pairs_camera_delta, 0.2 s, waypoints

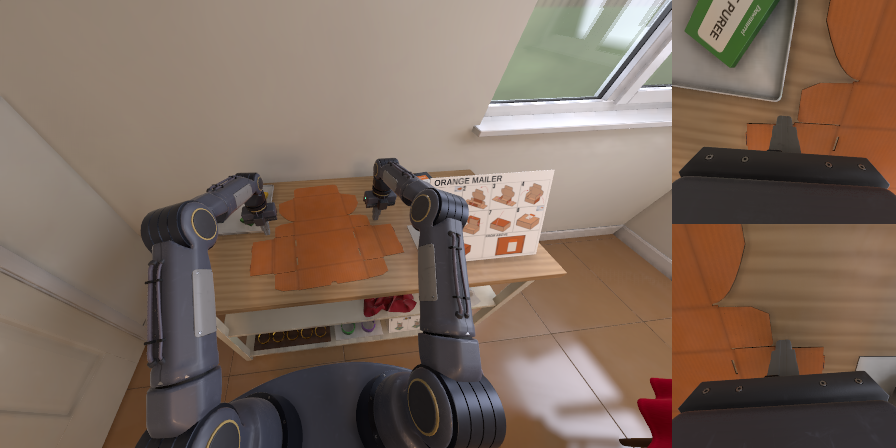R 159 -30 905, -4 69 72, 98 -11 15, 0. L -262 28 853, 3 68 73, 98 -15 10, 0. Base. Head -8 47. Camera 676, 0 -68 -73

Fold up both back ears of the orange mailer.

R: position x=-3 y=+5 z=+10 grip=+1 | L: position x=+3 y=+4 z=+10 | base forward=+0 left=+0 turn_left=+0.0
